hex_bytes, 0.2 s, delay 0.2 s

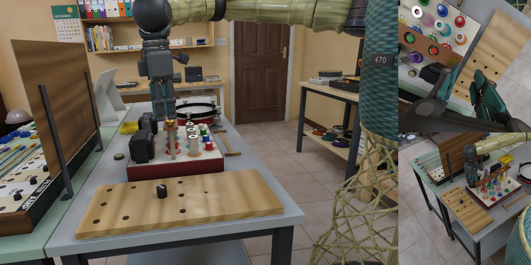R -99 153 615, 1 100 1, 32 0 -95, 35. Base. Camera 361, -2 33 94, 100 6 0

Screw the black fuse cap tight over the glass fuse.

74B8FF8A37E5803631B00800800800
